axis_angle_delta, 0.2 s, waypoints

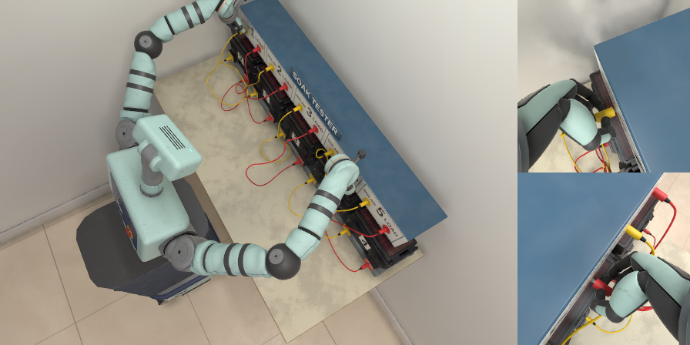R 662 -249 237, 31 56 -77, 6 -82 -57, 1, tips 15 29 89, 16 48 90, 6 37 53. L 664 440 240, 45 -46 -76, 12 -82 57, 1, tips 13 -30 89, 15 -48 91, 6 -38 53. Base. Camera 207 -456 1265, 20 32 -93, 87 -49 2

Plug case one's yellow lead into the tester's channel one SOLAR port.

right position: 0.2 0.1 -0.1; rotation: -0.16 0.98 0.15 0.2; gripper: 0.0; thumb: 0.5 2.0 -1.0; index: 0.5 -2.0 -1.7; middle: 0.0 0.0 0.0
left position: 0.5 -0.3 0.0; rotation: 0.60 0.00 -0.80 0.2; gripper: 0.0; thumb: 0.4 -2.0 -1.4; index: 0.5 2.1 -1.6; middle: 0.0 0.0 0.0
base: 0.0 0.0 0.0
